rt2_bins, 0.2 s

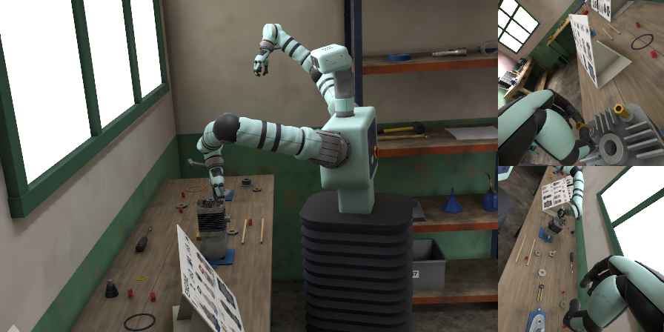R 440 -440 551, 8 -3 -100, 34 94 0, 12, tips 14 22 91, 14 57 92, 6 36 63. L 411 234 224, 0 0 -100, 59 -80 0, 0, tips 15 -30 89, 15 -49 92, 6 -37 55. Base. Camera -304 1953 886, 31 -91 -28, -95 -31 -7

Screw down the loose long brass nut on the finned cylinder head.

0 128 128 128 128 128 128 218 128 128 128 128 128 128 128 128 128 128 129 128 128 128 42 255 128 129 128 128 128 128 128 128 127 128 128 128
